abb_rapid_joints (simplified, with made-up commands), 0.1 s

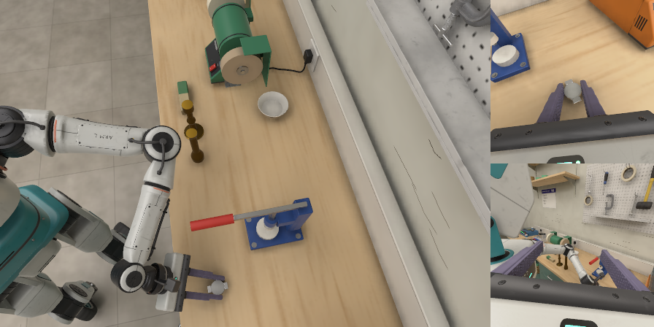R joints 56 47 -2 128 -54 66 0, 298 -79 495, 4 100 -7, 99 -4 -11, 128. L joints 70 39 -94 107 -156 89 104, 566 241 19, 64 35 -69, 48 -88 0, 36. Torso joints 386. Camera 635 233 916, -21 36 -91, 83 55 2
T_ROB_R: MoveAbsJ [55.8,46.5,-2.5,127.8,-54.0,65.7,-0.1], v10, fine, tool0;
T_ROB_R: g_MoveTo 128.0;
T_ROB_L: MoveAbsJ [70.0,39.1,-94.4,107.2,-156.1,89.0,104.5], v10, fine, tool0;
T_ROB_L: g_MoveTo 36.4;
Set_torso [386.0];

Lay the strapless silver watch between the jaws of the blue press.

T_ROB_L: MoveAbsJ [70.4,39.4,-94.1,107.9,-155.6,89.5,104.2], v30, fine, tool0;
T_ROB_L: g_MoveTo 0.1;
